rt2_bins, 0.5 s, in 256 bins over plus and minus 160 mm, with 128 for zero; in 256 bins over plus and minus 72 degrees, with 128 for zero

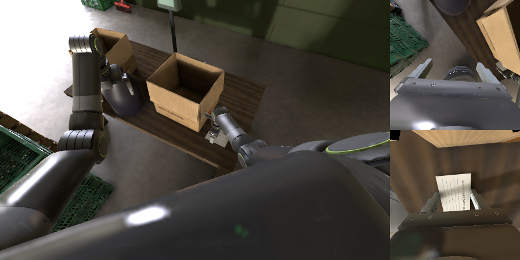R 508 -272 13, 0 0 -100, 68 -73 0, 76. L 648 138 352, 4 0 -100, 0 -100 0, 110. Camera 120 -22 849, 48 -16 -86, -31 -95 0

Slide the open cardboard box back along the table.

0 130 128 127 128 128 128 33 128 128 128 128 128 128 0
